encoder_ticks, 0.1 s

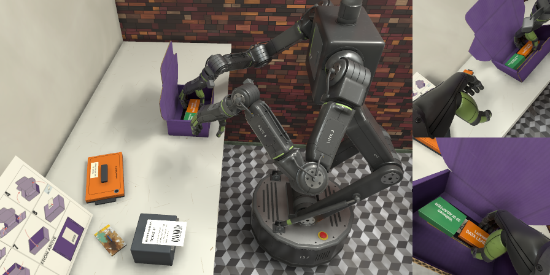R joints 45 13 -52 92 15 -85 52, 552 -36 828, 1 2 -100, 100 -1 1, 49, tips 15 14 124, 21 79 125, 4 79 125, -12 79 121, -27 81 109. L joints 25 48 -9 127 51 -88 20, 452 258 954, 9 -3 -100, -95 29 -9, 52, tips 15 -13 124, 21 -80 125, 4 -80 125, -13 -80 122, -27 -83 109. Torso joints 395. Base. Camera 360 1105 1711, 9 -73 -68, -99 -10 -2
2561,2201,1458,3090,2216,1078,2635,49,15,14,124,21,79,125,4,79,125,-12,79,121,-27,81,109,2336,2594,1940,3488,2632,1048,2271,52,15,-13,124,21,-80,125,4,-80,125,-13,-80,122,-27,-83,109,395,0,0,2048

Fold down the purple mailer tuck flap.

2591,2198,1478,3118,2238,1025,2624,50,15,14,124,21,79,125,4,79,125,-12,79,121,-27,81,109,2437,2545,1872,3500,2591,971,2341,43,15,-17,124,21,-77,125,4,-77,125,-13,-75,122,-27,-78,109,395,0,0,2048
